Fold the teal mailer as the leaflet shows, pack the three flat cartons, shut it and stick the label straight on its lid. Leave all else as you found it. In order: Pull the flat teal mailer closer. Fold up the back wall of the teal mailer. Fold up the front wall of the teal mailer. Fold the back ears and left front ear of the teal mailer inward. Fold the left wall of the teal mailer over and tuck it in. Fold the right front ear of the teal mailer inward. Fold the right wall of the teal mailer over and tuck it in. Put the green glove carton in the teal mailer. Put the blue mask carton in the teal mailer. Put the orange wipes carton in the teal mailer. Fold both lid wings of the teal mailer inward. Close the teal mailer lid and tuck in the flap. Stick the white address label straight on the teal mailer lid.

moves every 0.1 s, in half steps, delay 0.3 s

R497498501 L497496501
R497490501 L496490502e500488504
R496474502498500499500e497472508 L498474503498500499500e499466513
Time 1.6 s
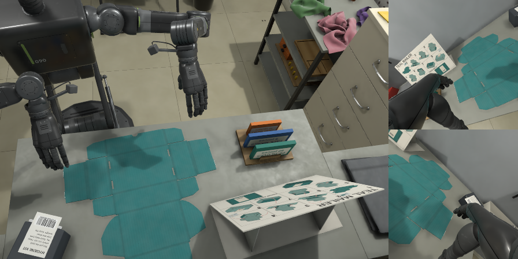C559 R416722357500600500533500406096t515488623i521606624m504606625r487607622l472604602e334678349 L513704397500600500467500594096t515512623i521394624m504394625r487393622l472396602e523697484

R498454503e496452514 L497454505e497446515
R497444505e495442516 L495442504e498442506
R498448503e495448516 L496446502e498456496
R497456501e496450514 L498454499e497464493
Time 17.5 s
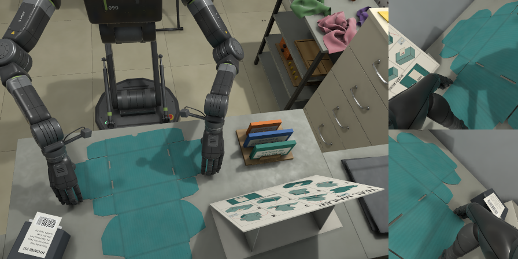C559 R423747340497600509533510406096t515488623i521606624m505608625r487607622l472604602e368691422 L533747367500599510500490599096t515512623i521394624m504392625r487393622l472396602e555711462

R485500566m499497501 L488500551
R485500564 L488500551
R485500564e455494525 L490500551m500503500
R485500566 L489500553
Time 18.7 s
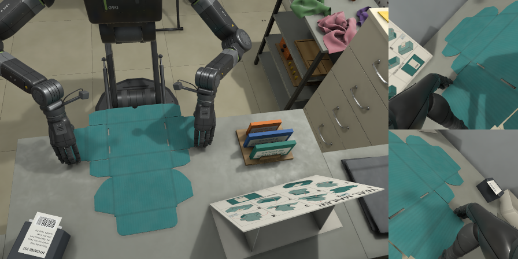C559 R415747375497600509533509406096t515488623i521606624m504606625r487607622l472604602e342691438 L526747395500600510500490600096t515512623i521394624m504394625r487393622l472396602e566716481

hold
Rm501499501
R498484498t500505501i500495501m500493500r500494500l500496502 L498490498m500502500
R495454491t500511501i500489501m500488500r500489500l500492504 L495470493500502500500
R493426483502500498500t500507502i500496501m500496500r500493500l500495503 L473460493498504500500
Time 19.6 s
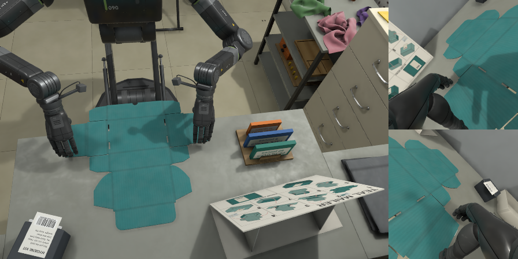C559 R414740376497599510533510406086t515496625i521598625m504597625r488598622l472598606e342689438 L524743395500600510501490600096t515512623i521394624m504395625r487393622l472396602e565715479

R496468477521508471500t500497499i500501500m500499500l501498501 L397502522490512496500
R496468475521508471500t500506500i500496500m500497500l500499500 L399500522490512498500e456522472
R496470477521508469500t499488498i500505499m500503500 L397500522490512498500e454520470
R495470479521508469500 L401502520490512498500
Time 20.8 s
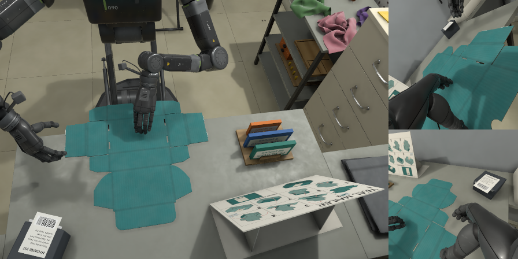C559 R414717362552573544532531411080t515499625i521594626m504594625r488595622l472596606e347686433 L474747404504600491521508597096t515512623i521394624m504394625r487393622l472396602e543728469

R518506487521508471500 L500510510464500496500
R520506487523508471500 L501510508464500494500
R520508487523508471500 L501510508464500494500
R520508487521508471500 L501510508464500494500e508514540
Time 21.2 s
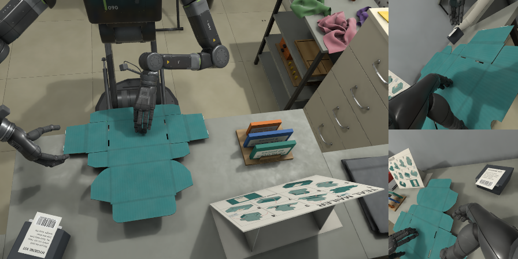C559 R417716358569551551535539415080t515499625i521594626m504594625r488595622l472596606e354691429 L474749405506595470522528593096t515513623i521394624m504394625r487393622l472396602e545732478

R520508487521508471500 L501510506464500494500e506512537
R520506487521508471500 L501510504464500494500e504512535
R520508487523508471500 L501512504466500494500t501499500
R517506493518506477500 L501508504476500496500
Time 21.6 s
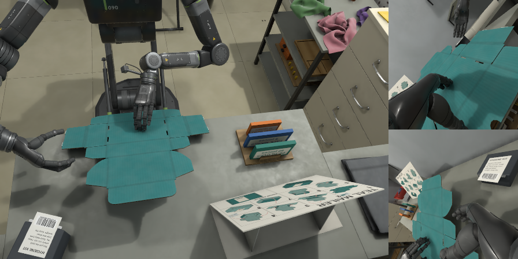C559 R420717356579530553538544419080t515499625i521594626m504594625r488595622l472596606e359695427 L474751406509586451523546586096t515513623i521394624m504393625r487393622l472396602e546735484

R511502498 L502506502488500498500
R504498501 L502502500496500499500
hold
Lm500501500
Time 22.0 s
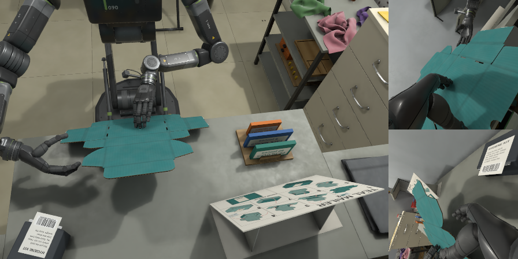C559 R424718353585506552543547423080t515499625i521594626m504594625r488595622l472596606e367698425 L474752406512574433525563574096t515513623i521394624m504393625r487393622l472396602e546737491

Lt501499501
hold
Lm500502500
R504496501
Lt501499500
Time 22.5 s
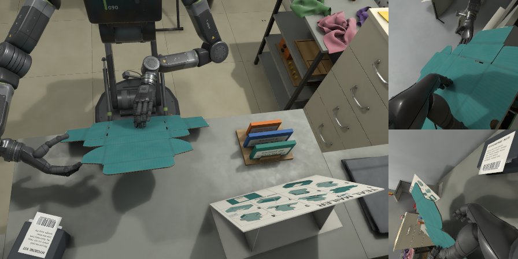C559 R425718353586504552544547424080t515499625i521594626m504594625r488595622l472596606e368698425 L474752406512572432525564573096t515513623i521394624m504393625r487393622l472396602e546737491

hold
hold
Lt501498500
Lm499502501
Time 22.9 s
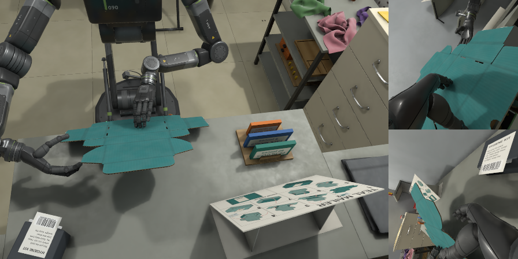C559 R425718353586505552544547424080t515499625i521594626m504594625r488595622l472596606e368698425 L474752406512572432525564573096t515512623i521394624m504393625r487393622l472396602e546737491

Lt501497500
Lt501496501
Lm500502501
hold
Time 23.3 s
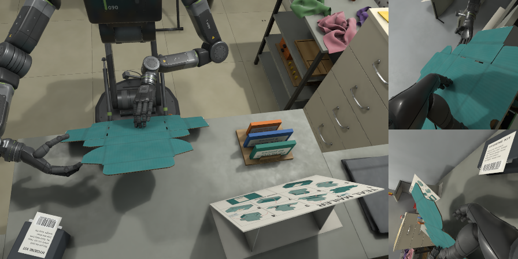C559 R425718353586505552544547424080t515499625i521594626m504594625r488595622l472596606e368698425 L474753406512572432525564573096t515512622i521394624m504393625r487393622l472396602e546737491

hold
hold
Lm500502500
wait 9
Lm501503500
hold
Lt500497501
hold
hold
Lt500498500m500501501
hold
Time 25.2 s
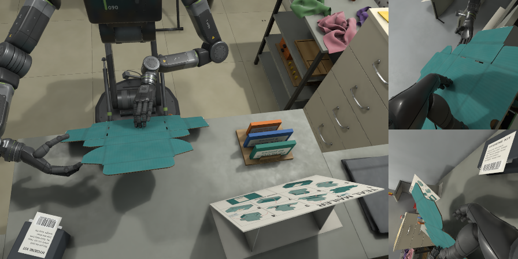C559 R425718353586505552544547424080t515499625i521594626m504594625r488595622l472596606e368698425 L474752406512572432525564573096t516510623i521394624m504395625r487393622l472396602e546737491

hold
hold
Lm499501500
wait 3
Lm500500501
hold
hold
R543498509501496496500
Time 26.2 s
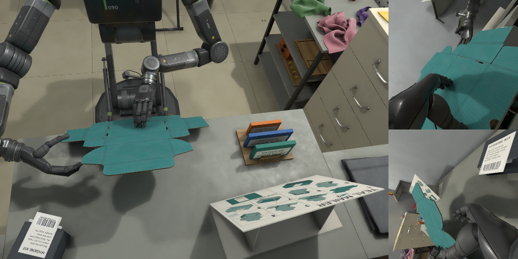C559 R425718353586505552544547424080t515499625i521594626m504594625r488595622l472596606e368698425 L474753406512572432525564573096t515510623i521394624m504394625r487393622l472396602e546737491

R586496518499492494500e523514498 Lm500499499
R612494524497488491500e533516495
R598494522495488493500e537510494 L502500498502500500500
R561496524488486496500 L503496496512500502500
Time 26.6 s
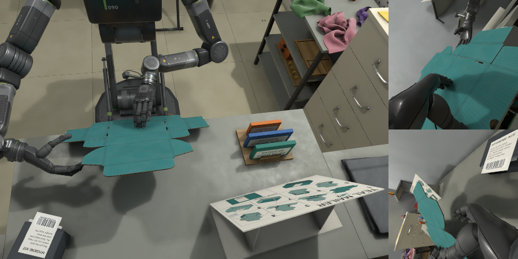C559 R433717354584503554547546425080t515499625i521594626m504594625r488595622l472596606e370700424 L474753406512572432525564573096t515510623i521394624m504394626r487393622l472396602e546737491

R520496524482484501500 L503494494524500504500
R494500525479484503500 L503494492534500506500
R490506527481484505500 L502496490539500506500
R492516523479484507500i500497500 L504498488544498505500t499498500
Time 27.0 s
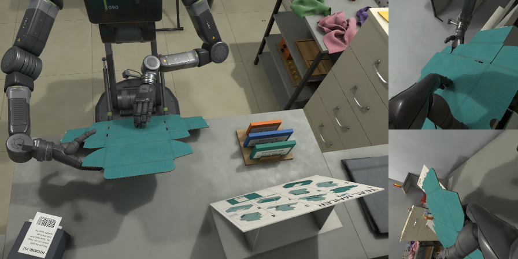C559 R446717359580503561554541426080t515499625i521595626m504594625r488595622l472596606e375701423 L474752406511576436525560576096t516510623i521394624m504394625r487393622l472396602e546737490

R495524515476482510500i500495500 L504500488546498505500t499500500m500499501e493478446
R498530512476482510500i500492501 L504502488546498504500t499503500m500498502
R498532512478482513500i500491501 L506504489546500504500t500503500
R497534516477484515500i500491502 L506506491548500504500
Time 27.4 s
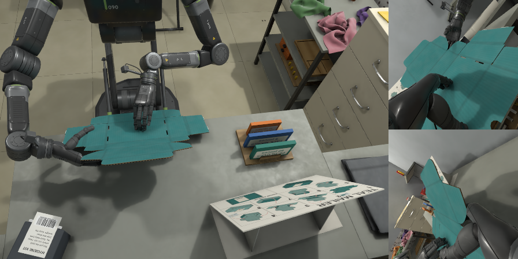C559 R444720363572516567561532427083t515499625i521600624m504594625r488595622l472596606e374701424 L474751405508590457523541588096t515508623i521394624m504395624r487393622l472396602e546735484

R497530518477486515500i500490502 L505508493546500504500m499496501
R498522514486490510500i499490502 L503512496534498504500m499495501
Ri499491501 L504514499m499494501
R500502502500498502500 L504516503508500499500
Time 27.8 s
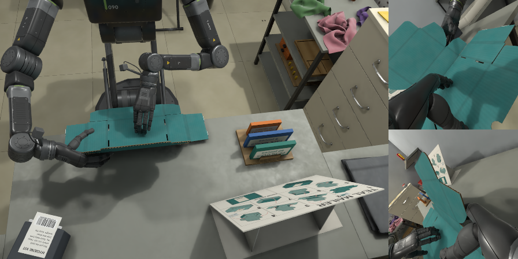C559 R443726366563533571566526429081t515499625i522597625m504594625r488595622l472596606e376700423 L474749404505598483522516596096t516510623i521394624m504396625r487393622l472396602e544730474

Lt501500500m499493500
L504516503
hold
Lt501498500
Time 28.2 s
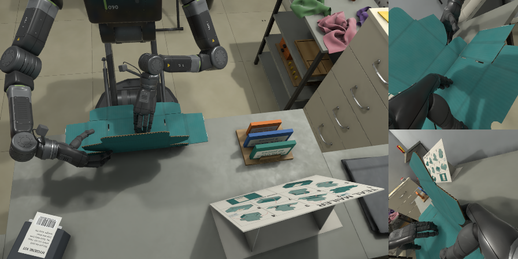C559 R443729367559538571567525430079t515499625i521593625m504594625r488595622l472596606e375700423 L474749404503600491522508597096t515510623i521394624m504394626r487393622l472396602e542729470

Lm500496499
hold
R500500502i499495501 Lt501498501m500498500
Ri499496501
Lm500500501
Ri500496500
Ri500497500 Lt501498500m500501501
Lt501499500m500502501
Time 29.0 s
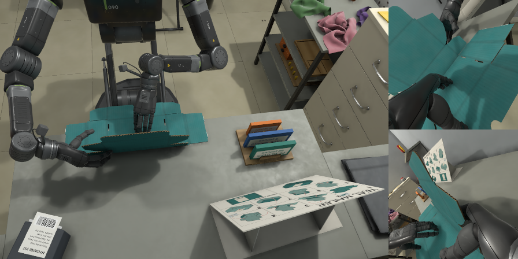C559 R442729367559538571567525430079t515499625i521593626m504594625r488595622l472596606e375700423 L474749404504600492522507597096t516509623i521394624m504391625r487393622l472396602e542729470

hold
Ri500497500 Lm500503501
hold
Ri500497500 Lm500503501
Lt500498500m501504502
Ri500497501
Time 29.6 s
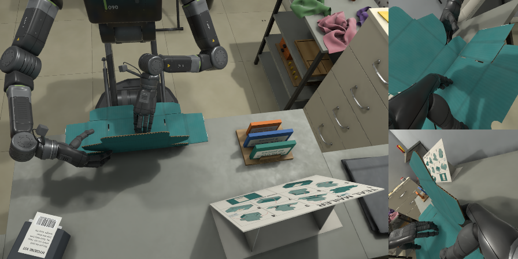C559 R442729367559538571567525430079t515499625i521593625m504594625r488595622l472596606e375700423 L474749404504600492522507597096t516510623i521394624m504391625r487393622l472396602e542729470

Lm501505502
hold
Lm500506502
hold
Lm500506502
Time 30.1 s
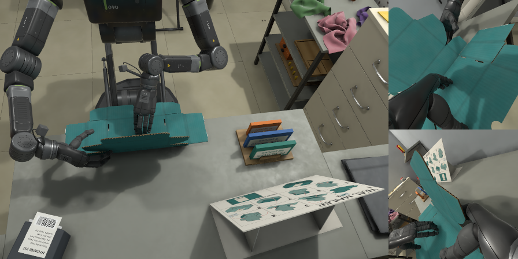C559 R442729367559538571567525430080t515499625i521595625m504594625r488595622l472596606e375700423 L474749404504600492522507597096t516510622i521394624m504391625r487393622l472396602e542729470

Lm500507502
hold
R498498512494496499500t500494500i499502501m500506500r500505500l500504498 Lm500508502
R489500529484488497500t500489499i499505501m500511500r500511500l500508496
R485502540474480498500t500490498i500506500m500511500l500508496
R485504542468476497500i500505499r500506500 Lm501508502
R487506540468474499500i500502499 Lt500497501m501509502
R488510535469474501500
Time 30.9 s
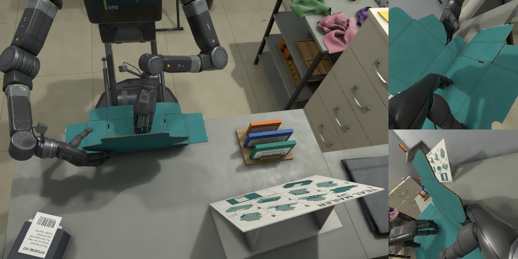C559 R441729369558541571569522431093t515493624i520601625m504600625r488601622l472600604e373701424 L474749404504600492522507597096t516511622i521394624m504392625r487393622l472396602e542729470

R491512531469472501500i500497501
R493514527469472501500i501495502e489496502
R494514523471472503500i500494502m500499500 Lm501509502
R496514522471472505500i500493502 Lm501510501
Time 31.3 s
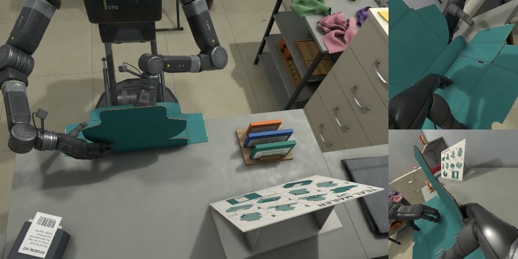C559 R438731376546556569580507440096t515488623i521610622m504607625r487607622l472604602e367704428 L474749404504600492522507597096t515511622i521394624m504392625r487393622l472396602e542729470

R497516518471474505500
R497516518470476507500i499493502
R496514513474482508500i499492502
R499506508483490503500i499491503 Lm500511502
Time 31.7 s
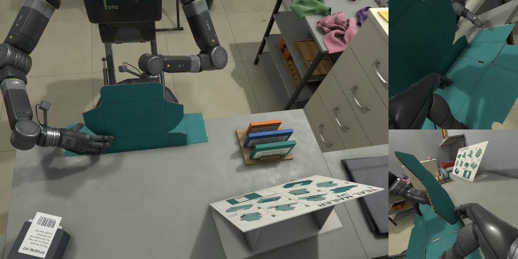C559 R436734380533571563590497456096t515488623i522608623m504606625r487607622l472604602e365703428 L474749404504600492522507597096t516511623i521394624m504392625r487393622l472396602e542729470

R500500502498502498500i499490503
R501492496513516492500i499489503 Lt499497500
R501488492524524490500i499489502
R502484488526528488500i499491502
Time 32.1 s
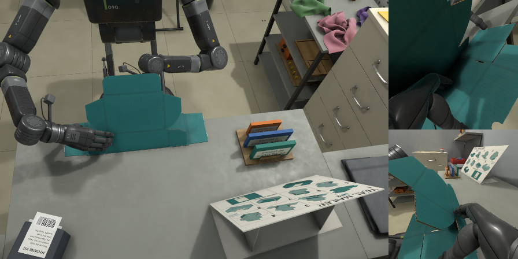C559 R435737382523582553595493469096t515488623i521604624m504606625r487607622l472604602e363703429 L474749404504600492522507597096t516511623i521394624m504392625r487393622l472396602e542729470

R504484487526530490500i500494501 Lt499497501m501512503
R507486485526532492500
R507488483525530494500i500498500
R506488475525528494500i500499500 Lm500512502
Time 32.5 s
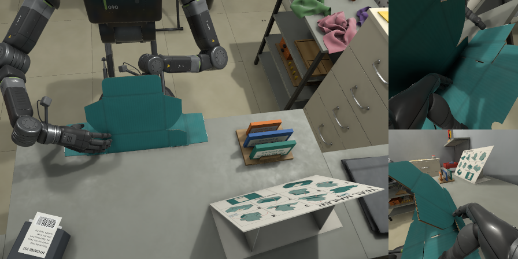C559 R436735380538571559588492452096t515488623i520595627m504606625r487607622l472604602e362705431 L474749404504600492522507597096t515511622i521394624m504392625r487393622l472396602e542729470

R506492466528526492500
R507500459528526490500i501499500
R505506454528528492500
R507512457529528495500i501500500
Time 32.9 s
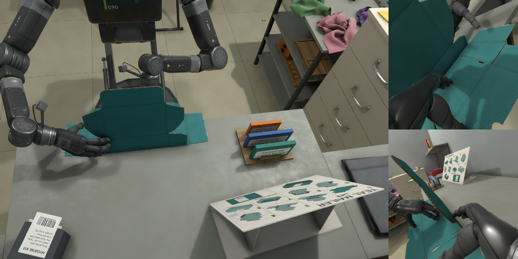C559 R437732377552560561577498436096t515488623i520594627m504606625r487607622l472604602e361706432 L474749404504600492522507597096t515511622i521394624m504393625r487393622l472396602e542729470

R504514466525522498500 Lm501513502
R503508482512512498500i500508499
Ri500511498
Ri500509498 Lt500497501
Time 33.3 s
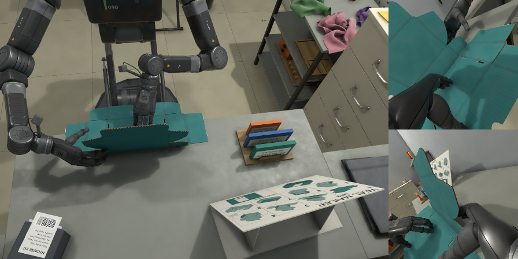C559 R438733368566544560564508424096t515488623i521593627m504606625r487607622l472604602e366707430 L474749404504600492522507597096t515511623i521394624m504393625r487393622l472396602e542729470

R502498502i500505498
Lm501513501
hold
R504498503i500504499
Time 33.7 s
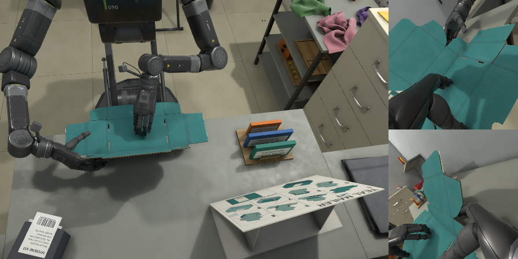C559 R439734365570540559560512421096t515488623i521604625m504606625r487607622l472604602e368708430 L474749404504600492522507597096t515511623i521394624m504393625r487393622l472396602e542729470

hold
hold
Ri500499500
Ri500499500 Lm501511502
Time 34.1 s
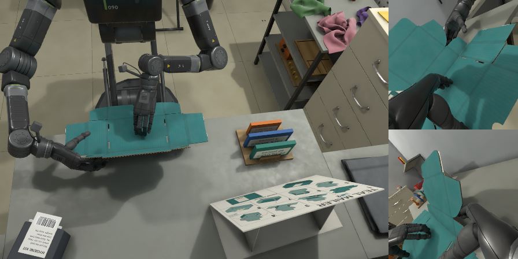C559 R439734365570540559560512421096t515488623i521605624m504606625r487607622l472604602e368708430 L474749404504600492522507597096t515511623i521394624m504395625r487393622l472396602e542729470

hold
hold
Lm500510502
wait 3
Lm501509502
hold
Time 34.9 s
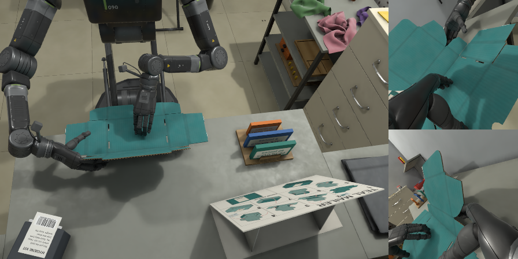C559 R439734366570540559560512421096t515488623i521606624m504606625r487607622l472604602e368708430 L474749404504600492522507597096t515511623i521394624m504395625r487393622l472396602e542729470

hold
hold
hold
hold
Lm500508502
hold
Lt500497500
R502500500
hold
Lt500496501m501508502
hold
hold
Lt500496501
hold
Lm500507502
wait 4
Lm501507501
hold
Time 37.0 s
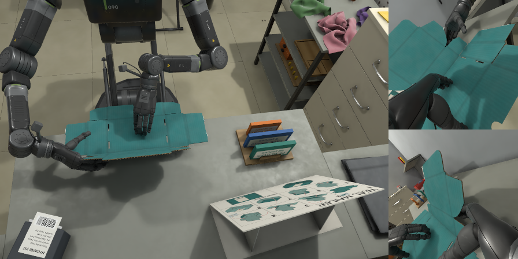C559 R439734366570540559560512421096t515488623i521606624m504606625r487607622l472604602e368708430 L474749404504600492522507597096t515510623i521394624m504394625r487393622l472396602e542729470

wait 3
R459484493e478482498 Lt500493503i500501501m500506501r500502500l500501501
R415470488 Lt500487502i500507501m500509500r500507500l500505503
R385460485496500501500 Lt500490501i500512501m500513500r500512500l500508504
R395468497489498502500 Lt500489501i500513501r500512500l501508504
R422480518479496505500 Lt500490501i500507500m500514501r500505500l501507503
R459498540468494507500 L503512505t500491501i500507501m500507501r500504500l500502501
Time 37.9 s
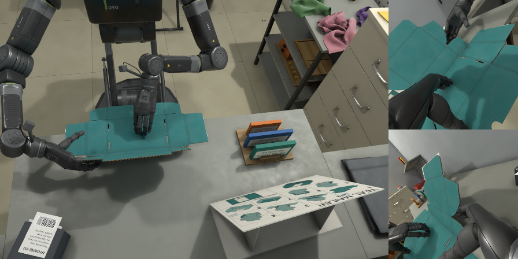C559 R428731364570540559560512421096t515488623i521606624m504606625r487607622l472604602e362704430 L474749404504600492522507597096t515509624i521399625m504394624r488398622l472399604e542729470

R479506551462492508500 L503498505t500491501i500507501m500507501l500502501
R487508555460492510500 L506482503504502499500
R487508555460492508500e438502559 L507476497502512498500t500493501m500506501
R487510555460492508500 L508478491500524498500t500498500i501500500m500501500
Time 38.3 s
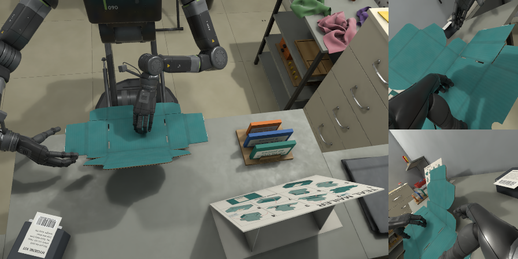C559 R414729368567552553562501422096t515488623i521606624m504606625r487607622l472604602e350704438 L474749404504600492522507597088t515505624i521403625m504400624r488408622l472406607e542729469

R487510555460492508500 L508488489498534498500t500486500i500506500m500503500
R489510557460492508500 L509492485498538500500t501474499i500513500m500506500
R487510557460492508500 L509496485500538500500t500499500i500501500m500501500
R487510557460494508500 L509498483500538498500t500512500i500494500m500499500
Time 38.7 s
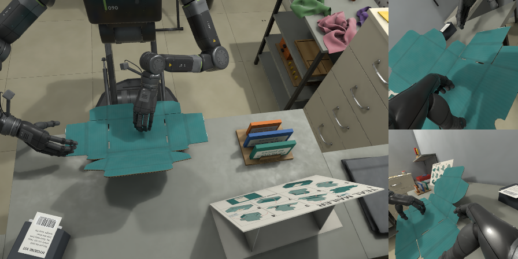C559 R411732378560569540567483427096t515488623i521606624m504606625r487607622l472604602e339704449 L475745403504600493532505595074t515497624i521409626m504407625r488409622l472407608e545725468

R487512555462494508500 L509500485500538498500m500499500e526470492
R487512555462492508500 L509500485498538498500
R487512557460492508500 L510498486498538500500
R488514559460492508500 L510498486500538500500
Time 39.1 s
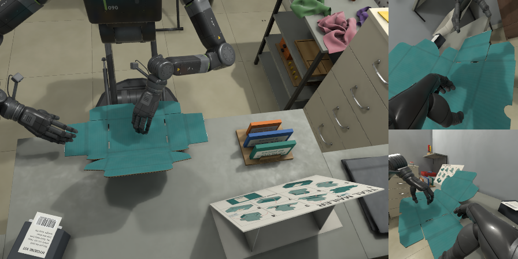C559 R409734387555580524571470436096t515488623i521606624m504606625r487607622l472604602e331703459 L476745400504600492553504584063t515490625i521413626m504410625r488409622l472407608e549722467

R494518564461494506500e464458559 L510498486500538498500
R503522569461496502500e470460558 L509500485498538498500
R518532576466498494500e480482560 L509500485498536500500
R531540580470500487500e495524570 L509498485500534500500
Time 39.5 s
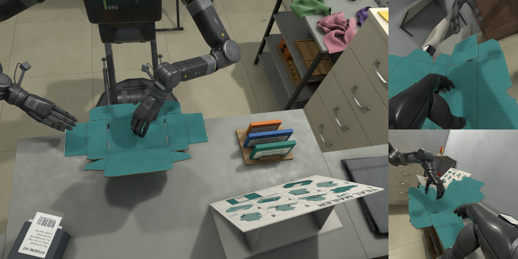C559 R406737397549587503576459450096t515488623i521606624m504606625r487607622l472604602e323697471 L478745397503600491574504567072t515497625i521410626m504410625r488409622l472407608e553716465

R545548584475504480500e515576592 L508498487500534498500
R552552588480508476500e541614618 L509498485498536498500
R558554589482508473500e565624634 L509498485498538498500
R560554589482508473500e590618641 L510500486500538498500
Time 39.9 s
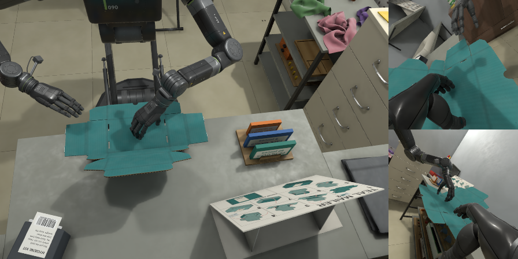C559 R409743411552584483575446462096t515488623i521606624m504606625r487607622l472604602e319694484 L479745393502599490588503547072t515497625i521410626m504410625r488409622l472407608e554713462

R566558582482508473500e610604632 L508506489500530500500
R573564573482508473500e625592614 L505518493500516500500
R583566550484506475500e627582576 L502526498
R589568523487506480500e622574534 L502530500
